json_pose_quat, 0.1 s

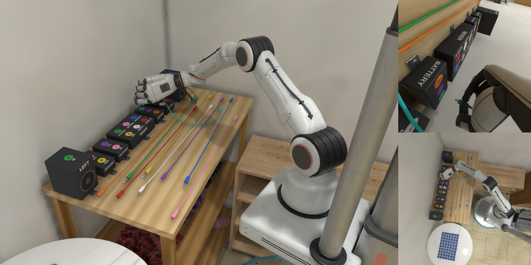R 900 -117 948, 93 5 -36, -5 100 -1, 0, tips 25 53 155, 27 78 157, 9 65 88, -14 62 79, -31 59 72. Base. Camera -112 773 1620, 50 -67 -55, -80 -60 1
{"arm": {"position": [0.900, -0.117, 0.948], "rotation": [0.565, -0.023, 0.825, 0.012], "gripper": 0.000, "thumb": [0.025, 0.053, 0.155], "index": [0.027, 0.078, 0.157], "middle": [0.009, 0.065, 0.088], "ring": [-0.014, 0.062, 0.079], "little": [-0.031, 0.059, 0.072]}, "base": [0.000, 0.000, 0.000]}

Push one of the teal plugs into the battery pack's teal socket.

{"arm": {"position": [0.899, -0.117, 0.949], "rotation": [0.564, -0.023, 0.825, 0.012], "thumb": [0.028, 0.063, 0.149], "index": [0.028, 0.070, 0.152], "middle": [0.009, 0.065, 0.089], "ring": [-0.015, 0.061, 0.079], "little": [-0.031, 0.060, 0.072]}}
